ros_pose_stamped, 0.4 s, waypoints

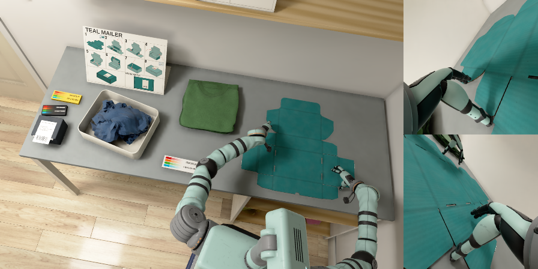R 605 -316 18, 15 12 -98, 77 62 19, 81, tips 12 -10 103, 18 89 104, 3 90 105. L 694 84 18, 18 -3 -98, -97 19 -18, 81, tips 13 10 103, 18 -88 105, 4 -90 105. Base. Camera -124 168 1496, 41 13 -90, 39 -92 5
right_pose: {position: {x: 0.6054, y: -0.3155, z: 0.0178}, orientation: {x: 0.431, y: 0.898, z: 0.084, w: 0.041}}
right_gripper: {position: 0.0806}
right_thumb: {thumb_x: 0.0121, thumb_y: -0.0104, thumb_z: 0.1032}
right_index: {index_x: 0.0178, index_y: 0.0890, index_z: 0.1043}
right_middle: {middle_x: 0.0034, middle_y: 0.0896, middle_z: 0.1053}
left_pose: {position: {x: 0.6938, y: 0.0839, z: 0.0176}, orientation: {x: -0.632, y: 0.770, z: -0.069, w: 0.057}}
left_gripper: {position: 0.0806}
left_thumb: {thumb_x: 0.0125, thumb_y: 0.0098, thumb_z: 0.1035}
left_index: {index_x: 0.0181, index_y: -0.0878, index_z: 0.1047}
left_middle: {middle_x: 0.0038, middle_y: -0.0899, middle_z: 0.1054}
base: {forward: 0.0000, left: 0.0000, turn_left: 0.000}

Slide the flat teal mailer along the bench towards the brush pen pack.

right_pose: {position: {x: 0.6010, y: -0.3004, z: 0.0158}, orientation: {x: 0.436, y: 0.895, z: 0.087, w: 0.041}}
right_thumb: {thumb_x: 0.0126, thumb_y: -0.0103, thumb_z: 0.1033}
left_pose: {position: {x: 0.6858, y: 0.0843, z: 0.0146}, orientation: {x: -0.626, y: 0.774, z: -0.072, w: 0.058}}
left_thumb: {thumb_x: 0.0129, thumb_y: 0.0116, thumb_z: 0.1035}
left_index: {index_x: 0.0182, index_y: -0.0891, index_z: 0.1046}
